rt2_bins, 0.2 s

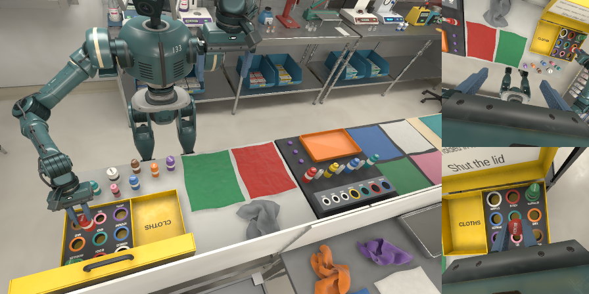R 581 -344 177, 42 5 -91, 10 -99 -1, 26. L 480 115 620, 0 0 -100, 0 -100 0, 110. Base. Camera 962 -88 961, -57 28 -77, 30 95 13

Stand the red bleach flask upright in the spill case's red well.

0 159 132 127 127 129 119 205 128 128 128 128 128 128 0 128 128 128
